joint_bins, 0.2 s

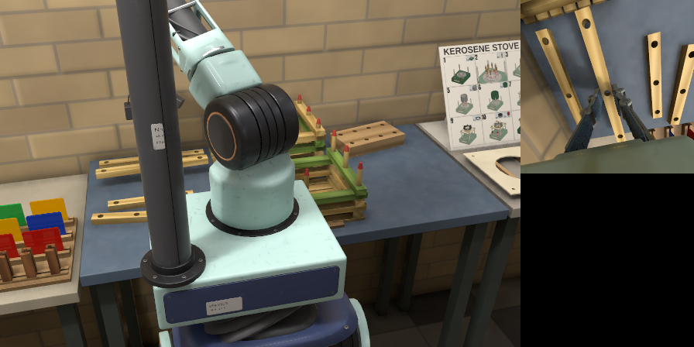R joints -25 55 -15 85 19 42 90, 579 153 58, 1 1 -100, -100 -4 -1, 23. Torso joints 399. Base. Camera -652 138 726, 84 -19 -51, -22 -98 -1

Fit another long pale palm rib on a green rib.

125 109 123 132 124 142 130 0 128 128 128 128
